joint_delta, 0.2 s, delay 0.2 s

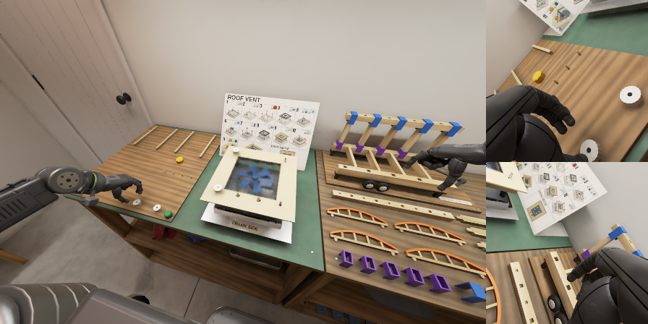R joints 119 72 -112 92 110 -60 -19, 536 -363 229, 0 0 -100, 82 57 0, 46, tips 13 -1 105, 13 79 105, 5 36 62, -8 34 55, -18 33 50. L joints 102 112 -114 111 93 -44 -20, 360 493 62, 0 0 -100, -97 26 0, 32, tips 13 -18 104, 20 -63 105, 5 -62 105, -9 -34 55, -18 -33 49. Torso joints 727. Base. Camera 132 22 543, 71 19 -68, 26 -97 0

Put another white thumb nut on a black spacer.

R500500500500500500500499t500501500i500499500m500500500r500500500l500500500 L487477444470512564472502t500502500i500500501m500501500r500500500l500500500 B500500500
